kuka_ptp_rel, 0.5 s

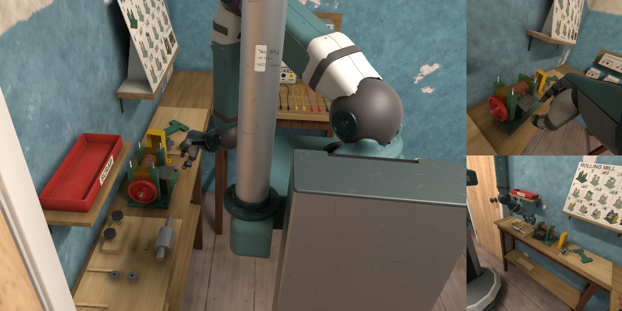R joints -45 61 119 -51 34, 409 393 184, -2 45 -89, 94 31 14, 20, tips 16 22 124, 16 70 125, 6 44 73. Torso joints 935. Base. Camera -538 160 890, 81 7 -58, 11 -99 2

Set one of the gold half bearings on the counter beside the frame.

PTP_REL {A1 -6.60, A2 9.72, A3 -17.57, A4 2.40, A5 21.51}
GRIP(27.3)
SET_thumb({thumb_x -0.4, thumb_y -4.6, thumb_z 1.1})
SET_index({index_x -0.5, index_y 4.7, index_z 0.8})
SET_middle({middle_x 0.0, middle_y 0.1, middle_z 1.2})
